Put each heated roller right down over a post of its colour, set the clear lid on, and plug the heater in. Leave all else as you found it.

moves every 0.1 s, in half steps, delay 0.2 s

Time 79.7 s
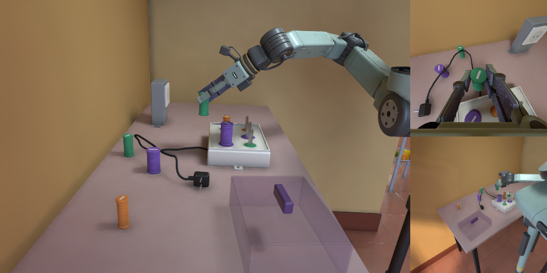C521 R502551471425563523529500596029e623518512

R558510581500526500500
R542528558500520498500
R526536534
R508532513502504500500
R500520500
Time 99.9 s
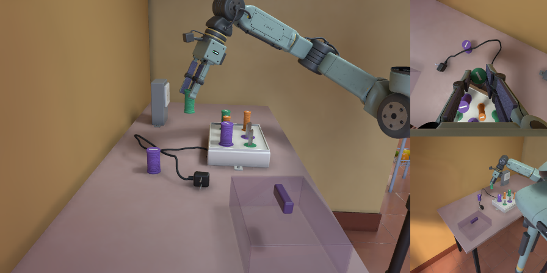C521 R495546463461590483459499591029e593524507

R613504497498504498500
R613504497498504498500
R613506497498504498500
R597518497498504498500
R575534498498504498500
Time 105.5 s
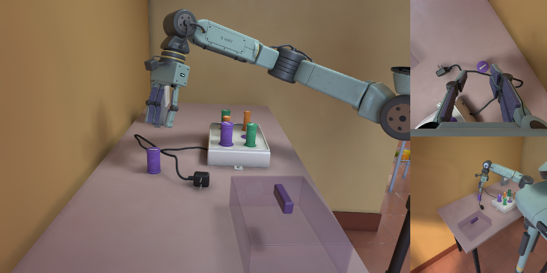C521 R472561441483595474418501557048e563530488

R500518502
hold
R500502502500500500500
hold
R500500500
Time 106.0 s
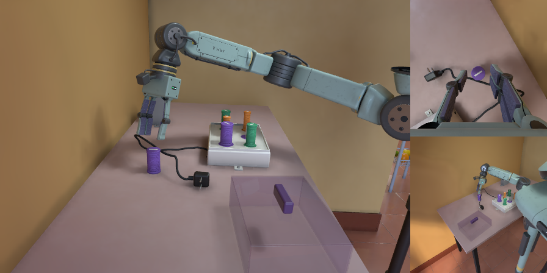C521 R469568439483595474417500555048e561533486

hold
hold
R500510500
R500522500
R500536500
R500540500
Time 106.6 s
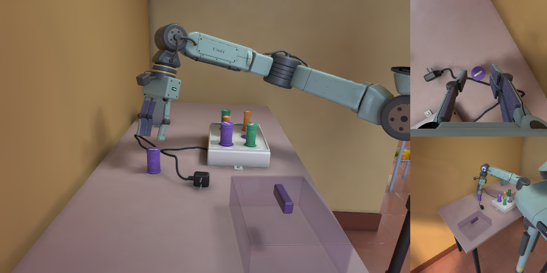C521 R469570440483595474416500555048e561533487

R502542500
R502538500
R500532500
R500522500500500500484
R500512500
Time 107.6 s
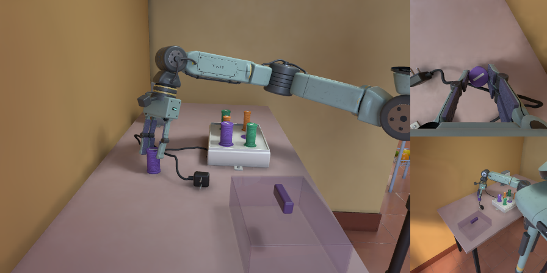C521 R469582440483595474416500555037e562540489

R487468492
R485442490
R487420490
R493402495
R498396498
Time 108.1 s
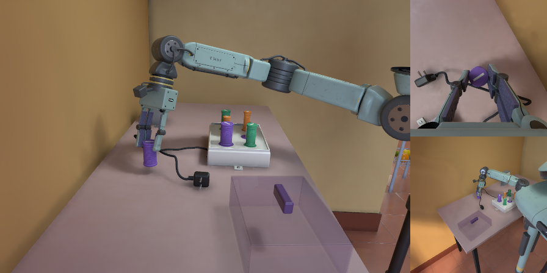C521 R467574438483595474416500555037e560537486

R502394502
R509394505500498500500
R533416521500488500500
R562444535500478500500
R582476550500472500500
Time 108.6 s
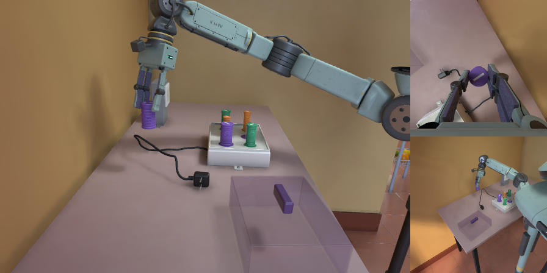C521 R467547438483595474416500554037e558523479

R590496553500470498500
R595508556498468498500
R597512556498466498500
R595512556500466498500e577510559
R595510556500468498500e580488549
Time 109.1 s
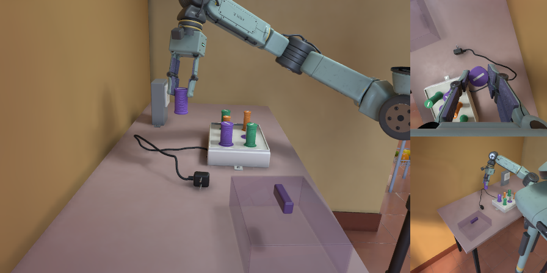C521 R489542451490595471405499531037e571522493

R595508556500468498500e585486544
R597510556500468498500e586486538
R595510556500466498500e586490534
R597510558498466498500e585496530
R595510556498468498500e586494524
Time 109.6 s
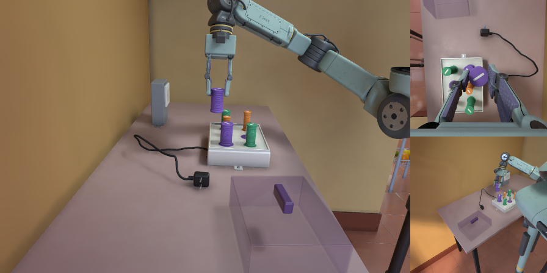C521 R514545465498595470400499502037e593522506

R592514553500470498500e582498519
R573526542500476498500e571492512
R550540529500482498500e555498508
R526542516e531508506
R509534505500496500500e513514506
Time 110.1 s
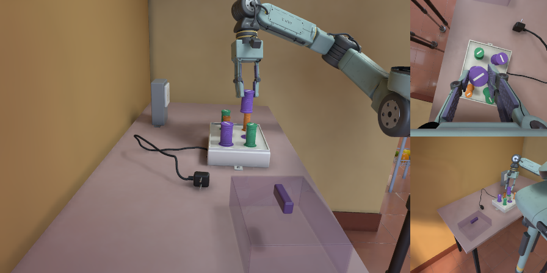C521 R536549478507595470403500477037e614520512

R500518500
hold
R500500500
hold
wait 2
R500506502
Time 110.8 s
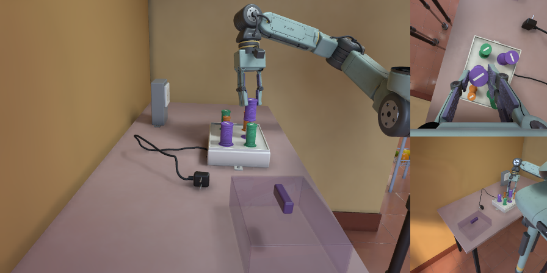C521 R538555479508595470403500474037e619522513

R500512502
R500518502
R500520500
R500528500
R500538500
R500544500
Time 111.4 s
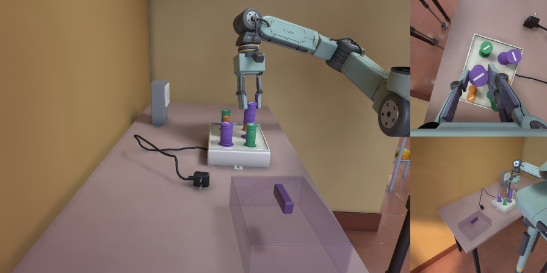C521 R538558480508595470403500474037e619524514

R500542500
R500534500
R500522500
R500512500
hold
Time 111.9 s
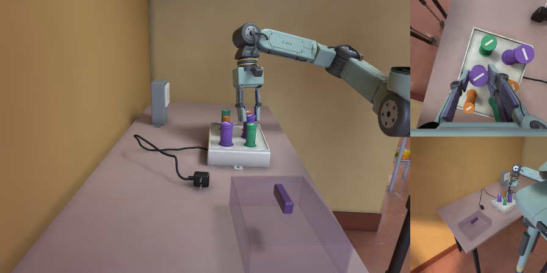C521 R538568480508595470403500474037e620529515

hold
R500500500
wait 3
R500500500500500500510
R500500500500500500509
hold
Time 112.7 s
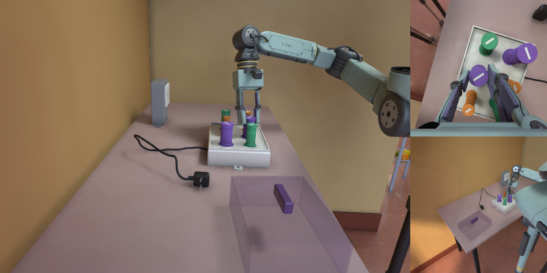C521 R538569480508595470403500474037e620530515

hold
hold
hold
R500486502
R500468502
R497446504
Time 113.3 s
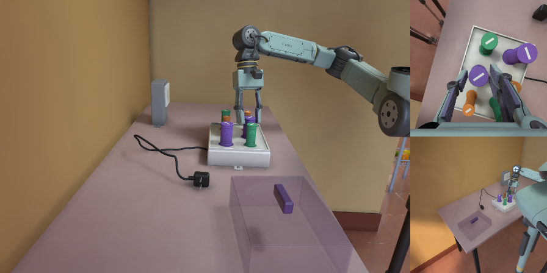C521 R538569480508595470403500474046e620530515

R497436506
R499444504
R499462504
R500484502
R500494500
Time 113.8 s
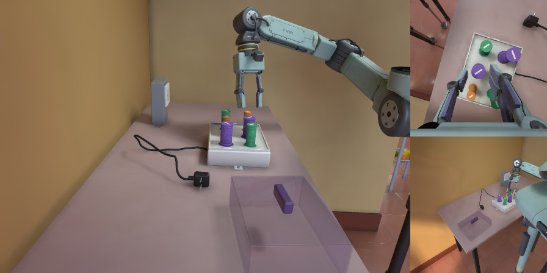C521 R538556481508595470403500474046e618524514

hold
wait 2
B500498500
B499494500
B498488500
B497483500
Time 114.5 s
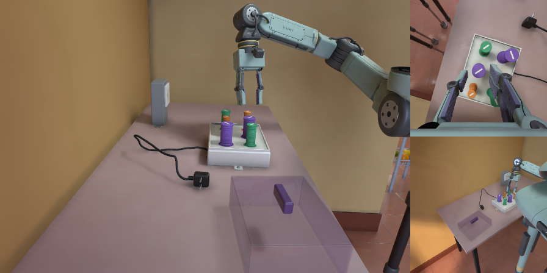C521 R538555481508595470403500474046e618523514

B496479500
B495475500
B495471500
B494468500
B494464500
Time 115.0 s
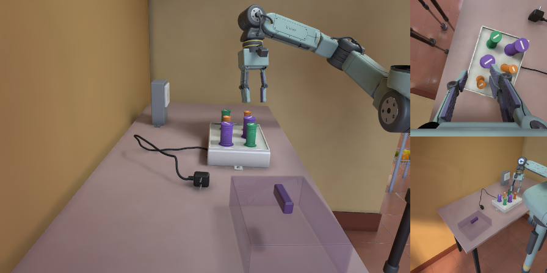C521 R543555490508595470403500474046e623523522

B493461500
B493459500
B492458500
B492456499
B492455499
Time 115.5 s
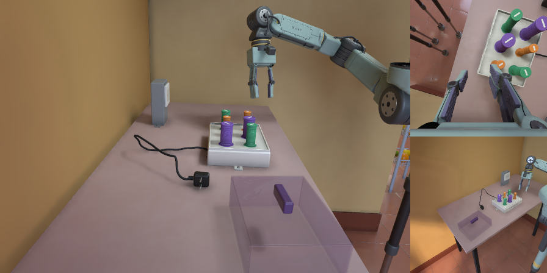C521 R553555508508595470403500474046e632523539

B492455500
B492456500
B492456500
B492458500
B493459500
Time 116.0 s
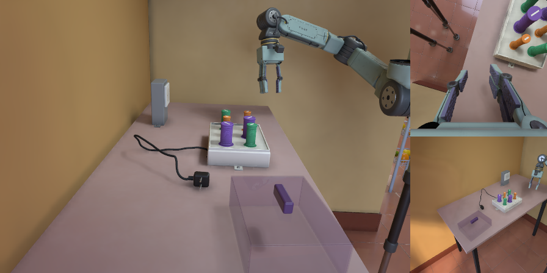C521 R564555529508595470403500474046e644523560

B493461500
B493463500
B494467500
B495470500
B496475500
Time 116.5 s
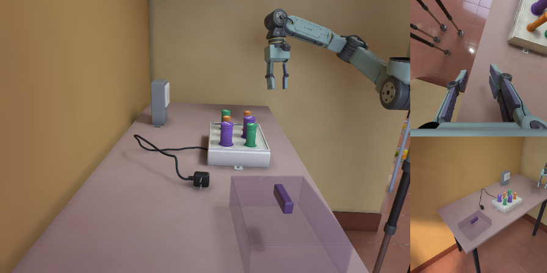C521 R573555546508595470403500474046e654523578

B496479500
B497484500
B498488500
B499493500
hold
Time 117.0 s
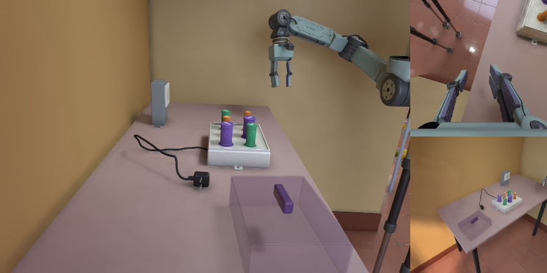C521 R580555558508595470403500474046e660523590

hold
hold
hold
hold
R496500481498500500500
R491500460496502499500
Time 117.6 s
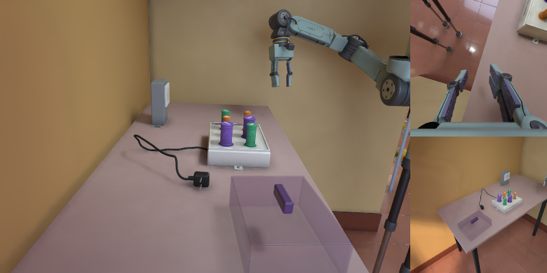C521 R580555559508595470403500474046e661523591

R481500429494502499500
R476498408492502499500
R474498392490502499500
R473498389490504499500e452488485
R473498389490504499500e448486483
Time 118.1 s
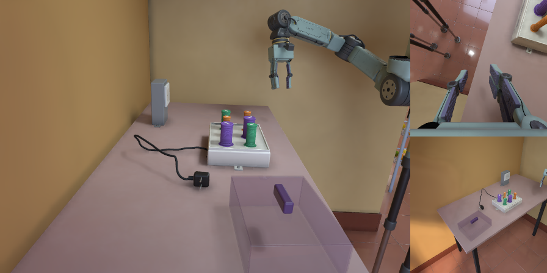C521 R577555545508594467403499475046e655523590

R475498390490504499500e444490480
R473498387488502498500e440492478
R473498387488504498500e435494473
R473498389490504499500e435496471
R473498387490504499500e434496467
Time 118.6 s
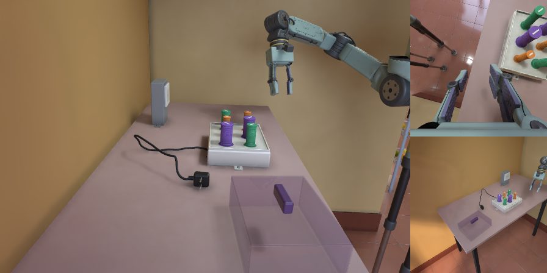C521 R570554516509591459403499478046e641520586

R472498391490504501500e438496465
R472498391488504500500e439496461
R471498389488504498500e437496457
R471498387488504498500
R473498389490504501500
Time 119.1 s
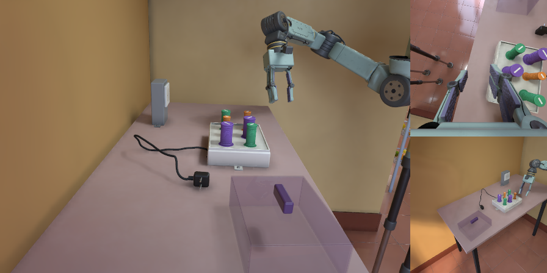C521 R564554490509587452402499480046e624518577

R473498389490504501500
R471498389490504501500
R469498389490504499500
R470498391490504499500e447500432
R470498391488504500500e453500431
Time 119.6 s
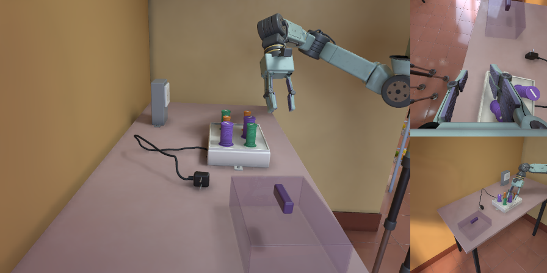C521 R556553457509582443401499483046e607518562

R471498389488504500500
R470498391490504501500
R470498391490504501500
R470498391490504499500
R471498389490504499500
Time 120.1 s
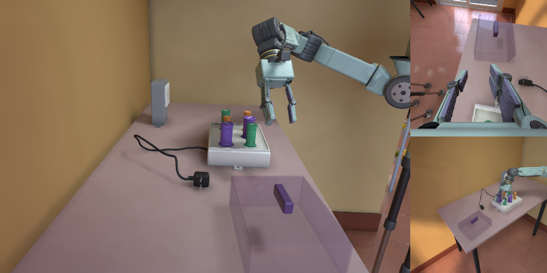C521 R549553428509576436401500486046e593519542

R471498387490504501500
R471502389490506501500
R472506395490506501500
R476518408492504501500
R484530423494502501500
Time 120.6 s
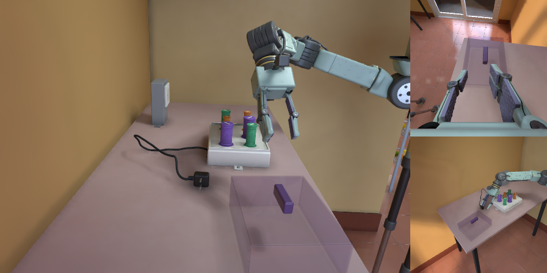C521 R542552399508570429401500489046e585523518

R491532450
R496528473
R497516492
hold
hold
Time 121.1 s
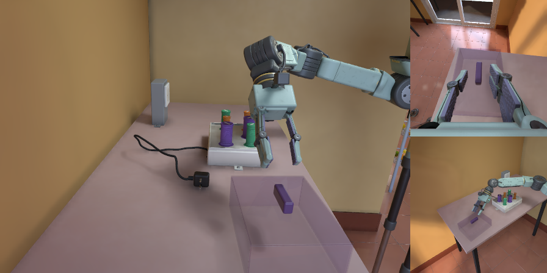C521 R539558382507567426400500490046e582528503

hold
hold
R499514492500502500492
R500530484
R504544474500504500500e498512486
R502546472e498512484
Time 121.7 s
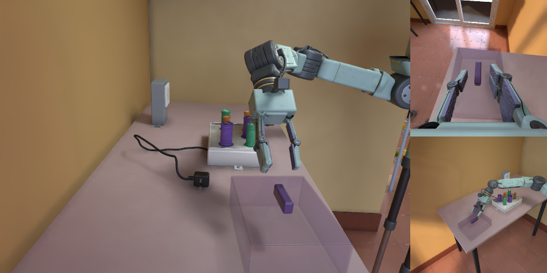C521 R539561380506567426400500491044e582529503

R503540476500504500500
R502526484500504500471
R501516492
hold
hold
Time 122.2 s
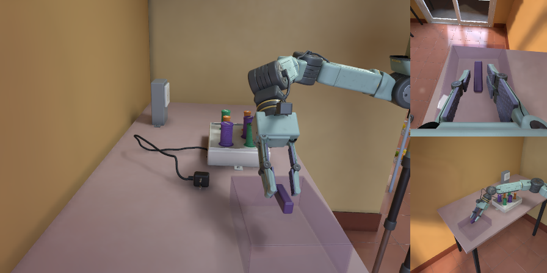C521 R540570375504567426400500494034e582532499

R500500500
hold
hold
R500484500
R500462500
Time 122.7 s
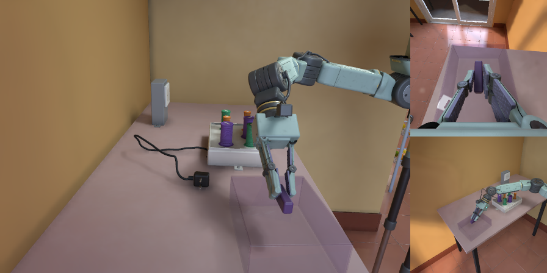C521 R540571375504567426400500494018e581533499

R500428500
R500404502
R500394516
R497400534498500500500
R493420564
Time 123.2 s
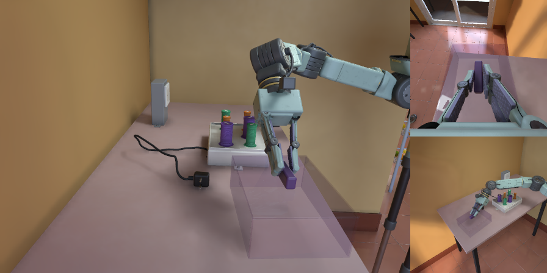C521 R539556375504567426400500494017e583527497

R490444585498502500500
R488466601500502500500
R489482608500502500500
R489490610500502500500e516492591
R489494610500502498500
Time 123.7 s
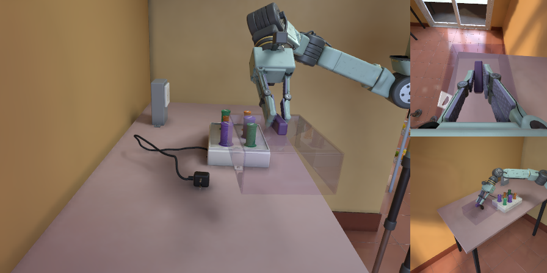C521 R538540392503567426400500496017e585519511

R489494612500502498500
R491496610500502500500
R491496610500502500500
R489494612500502500500
R489494610500502500500
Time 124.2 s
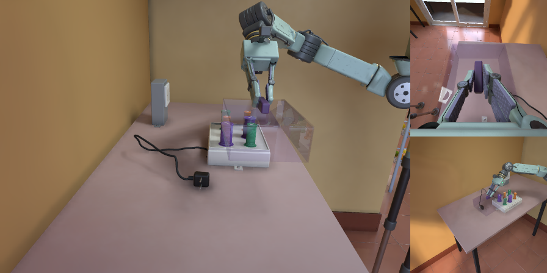C521 R535538423501567426400500498017e590518534

R489496610
R489494608500502498500e534506559
R489494610500504500500
R489494608
R489494610500502500500
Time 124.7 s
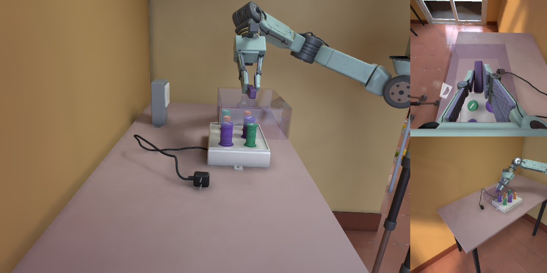C521 R532537452499567426400500501017e598521552

R488498605500502498500
R490504600
R493526568500502500500
R495552536
R498568512
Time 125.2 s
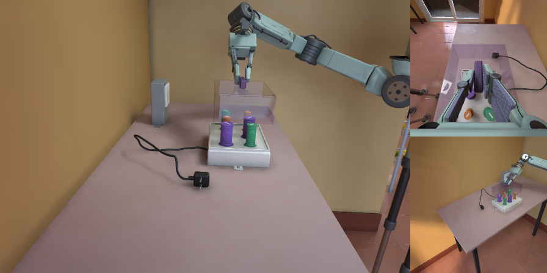C521 R530536477498567426400500503017e606524564

R500564502e508526515
R500550502e507518511
R500532500
R502516500
hold
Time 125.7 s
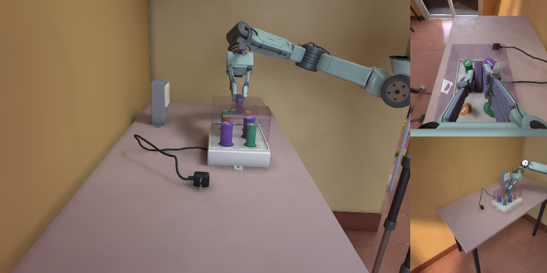C521 R529552482497567426400500504017e608531569

hold
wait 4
R498500500
R498504500
R498508498
R500510498
